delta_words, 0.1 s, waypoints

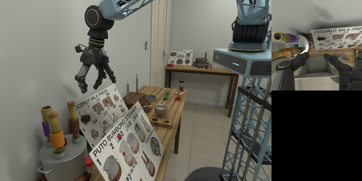R -199 226 692, -24 97 7, 50 6 86, 45, tips 0 -35 176, 30 125 156, 0 33 178, -30 125 157. Base. Camera 605, 0 34 94, 100 1 0

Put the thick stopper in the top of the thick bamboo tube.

R right 13 down 13 away 28 cw 3 tipright 1 close 1t500500500i500500500m500499499r500500500 B500500500
